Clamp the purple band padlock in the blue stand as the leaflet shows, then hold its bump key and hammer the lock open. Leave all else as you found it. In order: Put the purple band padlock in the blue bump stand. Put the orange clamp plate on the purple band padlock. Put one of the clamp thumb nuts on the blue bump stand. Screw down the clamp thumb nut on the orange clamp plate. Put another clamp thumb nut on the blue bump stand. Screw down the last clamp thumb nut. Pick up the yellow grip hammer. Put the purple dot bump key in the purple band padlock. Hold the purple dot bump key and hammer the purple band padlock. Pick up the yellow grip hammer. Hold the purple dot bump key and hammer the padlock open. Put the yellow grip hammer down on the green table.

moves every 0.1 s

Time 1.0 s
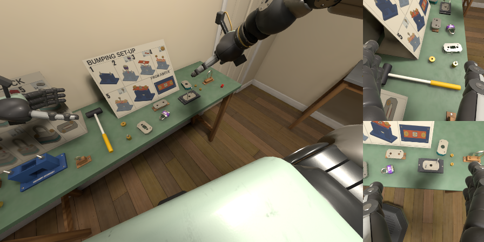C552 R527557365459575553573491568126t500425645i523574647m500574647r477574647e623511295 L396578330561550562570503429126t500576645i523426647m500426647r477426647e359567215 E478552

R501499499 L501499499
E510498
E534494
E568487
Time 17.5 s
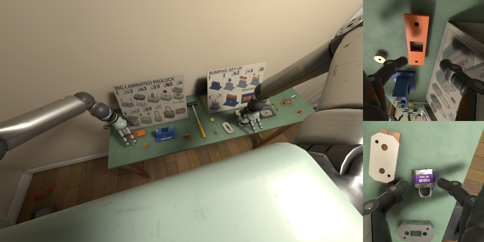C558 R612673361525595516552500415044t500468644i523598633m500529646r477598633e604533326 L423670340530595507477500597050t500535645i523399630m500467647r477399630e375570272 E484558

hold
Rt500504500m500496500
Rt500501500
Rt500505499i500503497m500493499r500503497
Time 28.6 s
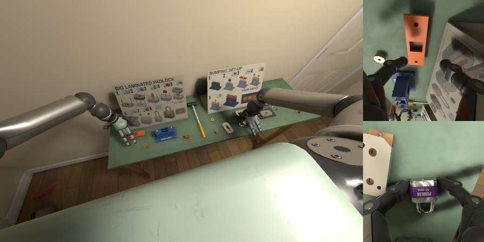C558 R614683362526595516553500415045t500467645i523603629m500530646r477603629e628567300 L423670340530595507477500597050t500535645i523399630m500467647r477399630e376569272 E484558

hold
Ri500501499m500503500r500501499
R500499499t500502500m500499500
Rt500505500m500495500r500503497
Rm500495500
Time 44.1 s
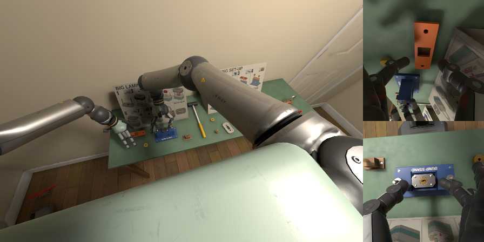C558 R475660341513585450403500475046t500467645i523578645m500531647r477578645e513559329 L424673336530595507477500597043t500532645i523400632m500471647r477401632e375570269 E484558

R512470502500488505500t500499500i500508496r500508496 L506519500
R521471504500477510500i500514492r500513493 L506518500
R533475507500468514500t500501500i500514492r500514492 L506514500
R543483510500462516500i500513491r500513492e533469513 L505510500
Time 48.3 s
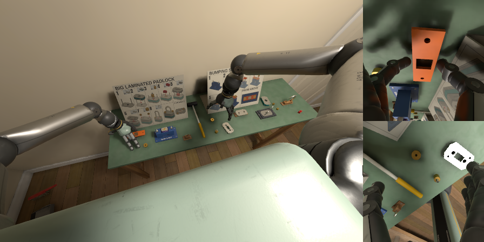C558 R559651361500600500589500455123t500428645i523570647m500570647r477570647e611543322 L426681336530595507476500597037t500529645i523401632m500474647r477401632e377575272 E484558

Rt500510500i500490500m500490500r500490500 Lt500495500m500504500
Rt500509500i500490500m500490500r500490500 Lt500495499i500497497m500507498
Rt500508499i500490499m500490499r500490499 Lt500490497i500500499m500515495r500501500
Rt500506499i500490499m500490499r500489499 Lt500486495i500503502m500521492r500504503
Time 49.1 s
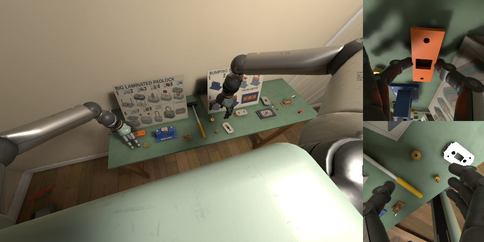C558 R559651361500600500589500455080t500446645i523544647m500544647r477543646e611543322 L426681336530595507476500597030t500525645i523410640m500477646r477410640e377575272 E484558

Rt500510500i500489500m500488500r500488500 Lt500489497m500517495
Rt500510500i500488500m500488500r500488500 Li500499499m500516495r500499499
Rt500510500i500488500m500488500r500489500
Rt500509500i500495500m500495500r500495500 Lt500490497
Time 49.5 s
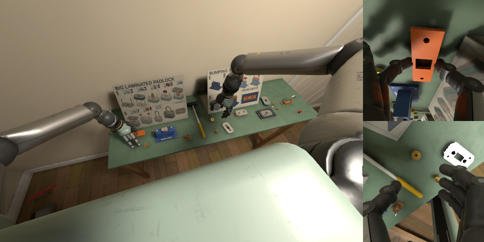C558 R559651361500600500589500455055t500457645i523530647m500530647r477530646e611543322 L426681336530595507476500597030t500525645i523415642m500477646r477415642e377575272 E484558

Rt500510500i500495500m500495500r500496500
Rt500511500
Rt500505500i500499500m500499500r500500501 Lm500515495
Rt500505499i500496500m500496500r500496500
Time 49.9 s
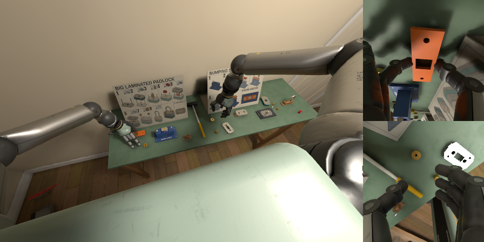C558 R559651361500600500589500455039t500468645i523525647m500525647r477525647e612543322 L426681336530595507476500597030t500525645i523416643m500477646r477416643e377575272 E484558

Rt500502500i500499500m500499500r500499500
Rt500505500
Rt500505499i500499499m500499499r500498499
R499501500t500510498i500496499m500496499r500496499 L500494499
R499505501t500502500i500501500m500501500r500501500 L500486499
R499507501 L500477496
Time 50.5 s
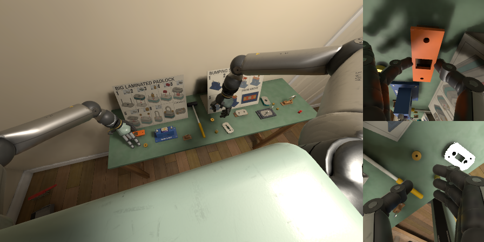C558 R559652362500600500589500455029t500475644i523523646m500523646r477523646e611544322 L426678336530595507476500597030t500525645i523416643m500477646r477416643e377574271 E484558

R499508501 L502471491
R500508501 L503468485
R500507500 L504468481
R499507501500500500500 L504471480
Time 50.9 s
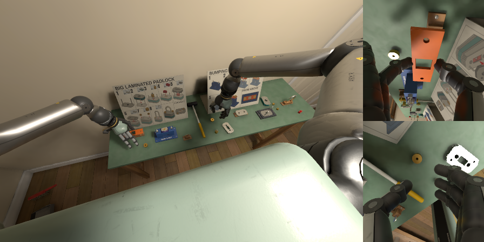C558 R559656363500600500589500455033t500473645i523525646m500525646r477525646e610545323 L427665331529595508476500597030t500525645i523416643m500477646r477416643e371568266 E484558

R499508501 L504476482
R499508501 L503481486
R499508502 L502485489
R500507502 L502490493
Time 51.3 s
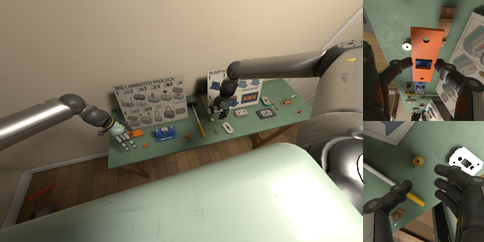C558 R559660364500600500589499455033t500473645i523525646m500525646r477525646e608547325 L428657325529595508476499597030t500525645i523416643m500477646r477416643e368564261 E484558

R500508501 L501495496
R500508501
R500507502
R499507502
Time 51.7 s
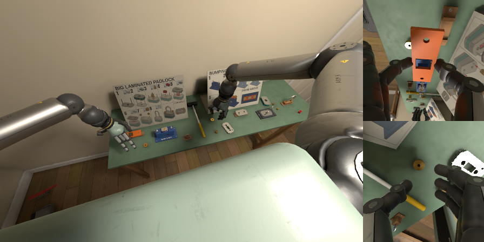C558 R559663365500600500589499455033t500473645i523525646m500525646r477525646e606549326 L428656324530595508476500597030t500525645i523416643m500477646r477416643e367564261 E484558

R499508501
R500508501 L500499499
R500508501
R499508501
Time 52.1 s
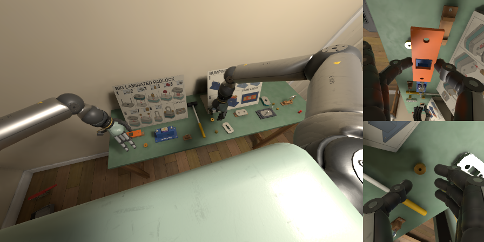C558 R558667366500600500589499455033t500473645i523525646m500525646r477525646e604551327 L428656324530595507476500597030t500525645i523416643m500477646r477416643e367564261 E484558

R499507501
R499507501
R500508501
R500508501
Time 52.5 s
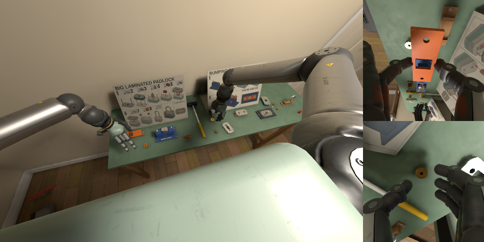C558 R558671367500600500589499455033t500473645i523525646m500525646r477525646e603553328 L428656324530595507476500597030t500525645i523416643m500477646r477416643e367564261 E484558

R500507502e497512501
R500505501e497509501
Re498504501
hold
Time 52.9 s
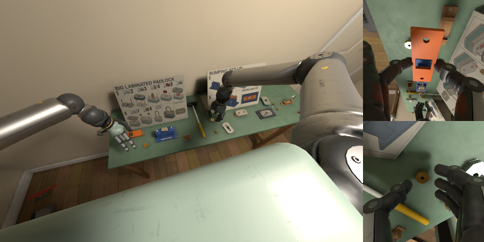C558 R558674368500600500589500455033t500473645i523525646m500525646r477525646e602556328 L428656324530595507476500597030t500525645i523416643m500477646r477416643e367564261 E484558

hold
R499500498 L501498500
R497507497 L509495502500500499500
R496513495 L519490505499500498500
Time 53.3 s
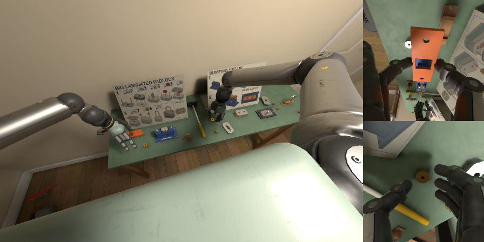C558 R558675368500600500589500455033t500473645i523525646m500525646r477525646e602556329 L430655325530595507476500597030t500525645i523416643m500477646r477416643e368564262 E484558

R497515496 L529486508e512496522
R499514498 L536484509498501498500e516495527
R500511499 L542484511
R500508498 L548486513499501499500
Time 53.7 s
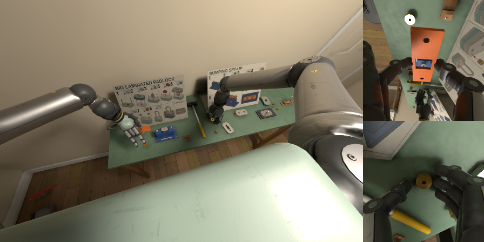C558 R556681367500600500589499455033t500473645i523525646m500525646r477525646e599560329 L445649329533594505477503597030t500525645i523416643m500477646r477416643e374563272 E484558

R501504499 L549490513
L548494512500501500500
L544499510501500501500
Rt500499500 L539504507502500502500
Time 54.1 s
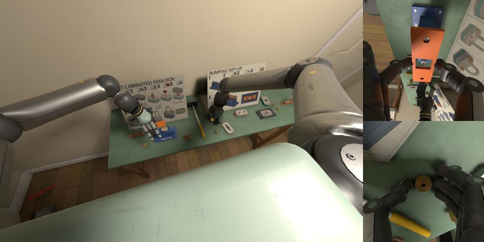C558 R557682367500600500589500455034t500473645i523525646m500525646r477525646e599561329 L466647335532595504478503597030t500525645i523416643m500477646r477416643e387564286 E484558

L527511503
L515517501501500501500
L505518500
Ri500501500 L500515499
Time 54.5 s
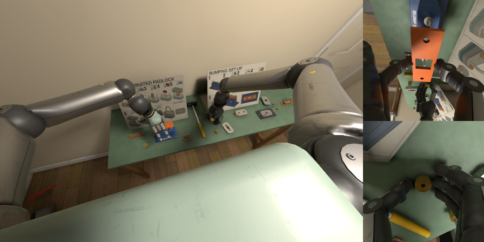C558 R556682367500600500589500455034t500473645i523525646m500525646r477525646e599561329 L474654337530595506478501597030t500525645i523416643m500477646r477416643e394568290 E484558

Rm500501500 L499509498
hold
hold
hold
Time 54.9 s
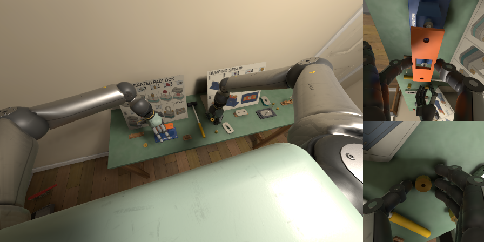C558 R557682367500600500589500455035t500473645i523525646m500525646r477525646e599561329 L474656336530595506478501597030t500525645i523416643m500477646r477416643e394570290 E484558

L500503500
R499499498 L500506501
L500505500
hold
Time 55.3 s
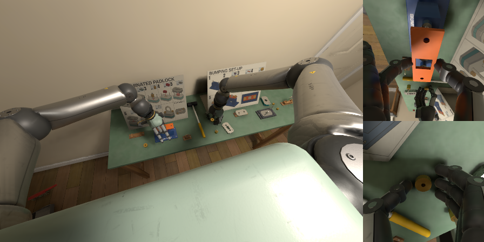C558 R556682366500600500589500455035t500473645i523526646m500526646r477525646e599561329 L474658337530595506478501598030t500525645i523416643m500477646r477416643e395571290 E484558

hold
hold
hold
hold
L498499499
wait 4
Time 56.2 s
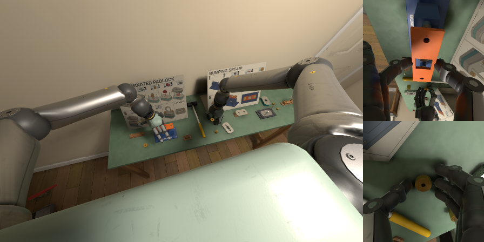C558 R556682366500600500589500455035t500473645i523526646m500526646r477525646e599561329 L474658337530595506478501597030t500525645i523416643m500477646r477416643e395571290 E484558

L500498498500499500500
L499499498
L499501499500499500500
L499503499
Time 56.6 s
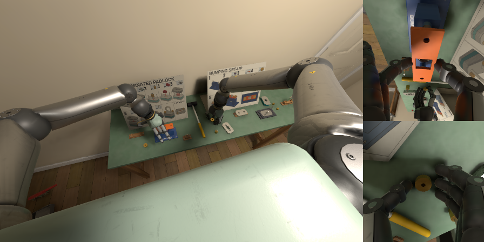C558 R556682366500600500589500455035t500473645i523526646m500526646r477525646e599561329 L474659337530595506476501597030t500525645i523416643m500477646r477416643e395571290 E484558

L500503498
L499502498
L499500499
hold
hold
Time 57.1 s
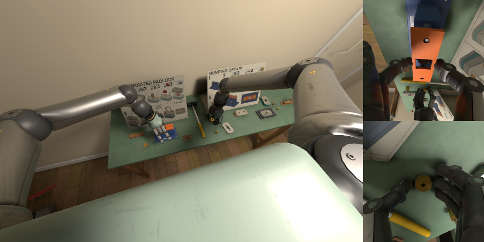C558 R556682366500600500589500455035t500473645i523526646m500526646r477525646e599561329 L474660337530595506476501597030t500525645i523416643m500477646r477416643e395572290 E484558

L500502499
L500505499
L499505499
L499504499
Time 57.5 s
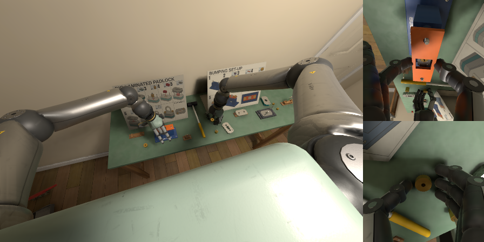C558 R556682366500600500589500455035t500473645i523526646m500526646r477525646e599561329 L474662337530595506476501597030t500525645i523416643m500477646r477416643e395573290 E484558

hold
L499501498e502496503
Le502497503
L499498499500500500500
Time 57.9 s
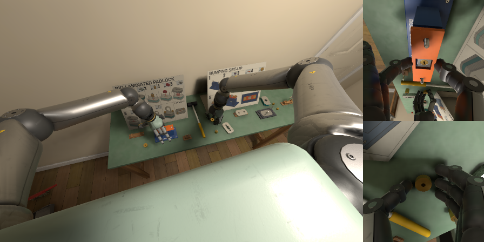C558 R556682366500600500589500455035t500473645i523526646m500526646r477525646e599561329 L474663337530595506476501597030t500525645i523416643m500477646r477416643e396572290 E484558

hold
hold
Rt500501500i500499500m500499500r500499500 L500500499t500493498i500497498m500512496r500497498
Rt500505500i500496500m500496500r500496500 Lt500498499i500499499m500504499r500499499
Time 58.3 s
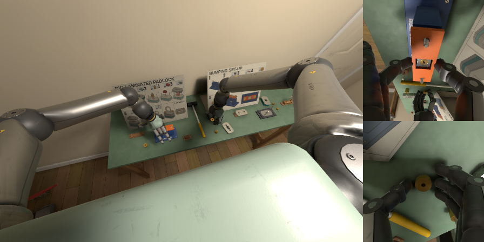C558 R556682366500600500589500455035t500473645i523526646m500526646r477525646e599561329 L474663337530595506476502597031t500525645i523416643m500477646r477416643e396572290 E484558

Lt500501500i500499500m500499500r500499500
Ri500496500m500496500r500496500
Rt500505500i500496500m500496500r500496500 Lt500501500i500498499m500499500r500498499
Ri500496500m500496500r500496500
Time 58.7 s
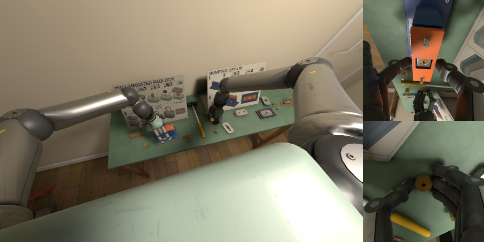C558 R556682366500600500589500455025t500478645i523521646m500521646r477521646e599561329 L474663337530595506476502597034t500527645i523416643m500475647r477416643e396572290 E484558

Rt500503499i500499500m500499500r500499500 L499499498t500503500i500496498m500497500r500496498
Rt500510497i500496499m500495499r500496499 Lt500505500i500492495m500495500r500492495
Rt500516494i500493498m500492498r500493498 Li500494496r500494496
Rt500511496i500495499m500493498r500495499 Lt500502500i500489492r500489492
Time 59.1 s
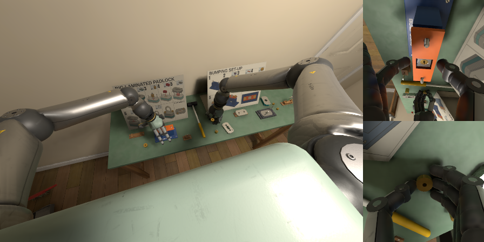C558 R556682366500600500589500455020t500482644i523516645m500520647r477516646e599561329 L474663337530595506476502597042t500531645i523411640m500471647r477411640e396572290 E484558

R499498499t500504499i500499500m500494499r500499500 L499497499i500493495r500493495
R499489499 L499488499i500489491r500489491
R495478498500497500500t500499501i500503501m500495499r500503501 L496477498500498500500
R483473495500490500500i500503501m500494498 L485471494499491499500i500496497r500496496
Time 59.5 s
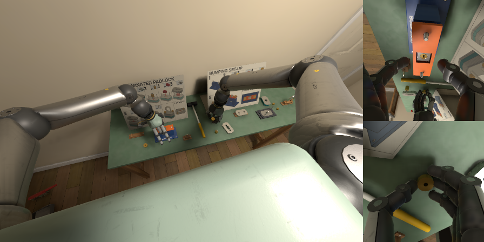C558 R556678366500600500590500456021t500482644i523515645m500522647r477515646e600558329 L473658337530595506475502597043t500531645i523401633m500470647r477401633e394570290 E484558

R470473490499483500500 L472471490498483499500i500496496r500496496
R456473487499475500500i500501500m500494498 L458476486497475498500i500497497
R447474485499470500500 L450483483497470497500r500498498
R446475484498469500500t500502499m500495499 L449489482497468497500
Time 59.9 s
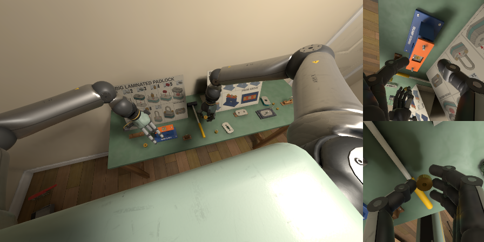C558 R538667362500600499599500490022t500480645i523517646m500520647r477516646e592553334 L457648332529595513443506582044t500531645i523398629m500470647r477402633e379566277 E484558

R446475484498469500500e459485517 L450492482496467497500
R446475483499468501500 L451494481496467498500r500497498
R447476483500468501500 L452496481497467498500r500497498
R446477482500468501500 L454497481497468498500r500496497e479491460
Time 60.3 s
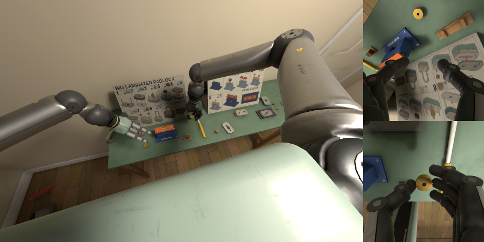C558 R515656355501600497593500537022t500480645i523517646m500520647r477516646e576546339 L436645325524595522411512544044t500531645i523398629m500470647r477401633e367565258 E484558

R445478481500468501500 L454498481497469497500r500496496
R445481480500467501500 L458499483497472498500
R446485479500468501500 L465499485498475498500
R446490479500468501500 L471499487499479499500
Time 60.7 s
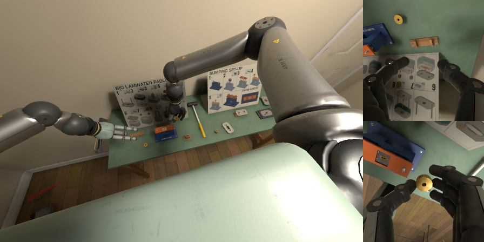C558 R491648347501600498564501577022t500480645i523517646m500520647r477516646e555541342 L417645318517595527401517502044t500531645i523397629m500470647r477398629e360562242 E484558

R448496479501469501500 L477499489499483499500
R453500481501471501500t500504499i500499500r500499500 L482499492499487499500
R460503483501475501500t500503499 L487499494499490500500
R470508486501480501500 L494499496
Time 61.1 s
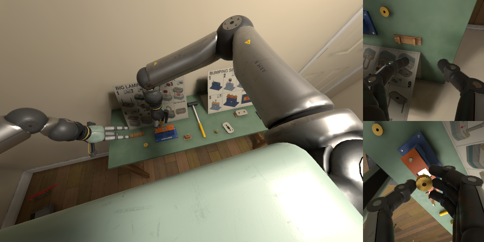C558 R470648339501600499525500597022t500480645i523517646m500520647r477516646e534540339 L408645315512595529403518481044t500531645i523397629m500470647r477397629e359560235 E484558

R480513490501486501500
R490515495500493501500r500501500 L502499500500500500500
R497515498
R501508499
